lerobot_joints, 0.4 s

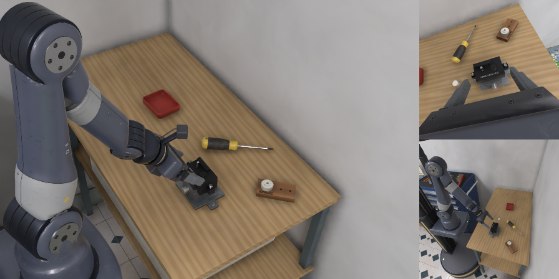R joints -13 18 133 -128 15 -37, 423 34 112, 65 -7 -75, -10 -99 0, 90. Torso joints 455. Base. Camera -57 -607 997, 46 54 -70, 78 -62 4
{"j1.pos": -12.6, "j2.pos": 17.5, "j3.pos": 132.5, "j4.pos": -127.7, "j5.pos": 15.3, "j6.pos": -37.2, "grip.pos": 82, "t1.pos": 455.5, "forward.pos": 0.0, "left.pos": 0.0, "turn_left.pos": 0.0}

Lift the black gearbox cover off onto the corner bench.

{"j1.pos": -12.2, "j2.pos": 25.9, "j3.pos": 131.6, "j4.pos": -146.1, "j5.pos": 21.0, "j6.pos": -18.8, "grip.pos": 82, "t1.pos": 455.5, "forward.pos": 0.0, "left.pos": -0.1, "turn_left.pos": 0.0}
